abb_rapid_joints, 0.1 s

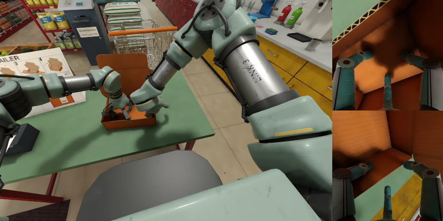R joints 113 3 -135 113 -138 79 -32, 526 -78 71, 55 -24 -80, 44 -73 52, 80, tips 0 -48 146, 42 24 147, -42 24 147. L joints 91 20 -109 82 -111 85 118, 549 97 18, 0 -1 -100, 16 99 -1, 74, tips 0 45 147, 40 -23 147, -39 -22 147. Torso joints 318. Base. Camera 98 -18 548, 62 -16 -77, -25 -97 0
T_ROB_R: MoveAbsJ [112.9,3.1,-135.4,113.1,-137.7,78.6,-31.9], vmax, fine, tool0;
T_ROB_R: g_MoveTo 80.5;
T_ROB_R: Set_thumb [0.0,-47.7,146.4];
T_ROB_R: Set_index [42.1,24.5,146.5];
T_ROB_R: Set_middle [-41.8,24.3,146.7];
T_ROB_L: MoveAbsJ [91.0,20.4,-108.5,82.4,-111.0,84.8,117.6], vmax, fine, tool0;
T_ROB_L: g_MoveTo 74.1;
T_ROB_L: Set_thumb [0.0,44.5,146.7];
T_ROB_L: Set_index [39.6,-22.8,146.6];
T_ROB_L: Set_middle [-39.1,-22.3,146.8];
Set_torso [318.2];
Set_base [0.0,0.0,0.0];

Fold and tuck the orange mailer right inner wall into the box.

T_ROB_R: MoveAbsJ [111.9,3.0,-136.5,112.6,-138.4,78.3,-32.4], vmax, fine, tool0;
T_ROB_R: g_MoveTo 64.7;
T_ROB_R: Set_thumb [0.0,-39.2,145.7];
T_ROB_R: Set_index [41.5,24.2,146.7];
T_ROB_R: Set_middle [-41.6,24.4,146.7];
T_ROB_L: MoveAbsJ [89.8,20.5,-108.8,82.0,-111.4,83.8,117.8], vmax, fine, tool0;
T_ROB_L: g_MoveTo 71.6;
T_ROB_L: Set_thumb [0.0,48.6,147.7];
T_ROB_L: Set_index [34.7,-19.6,146.8];
T_ROB_L: Set_middle [-38.1,-21.5,147.3];
Set_base [0.0,-0.1,0.0];
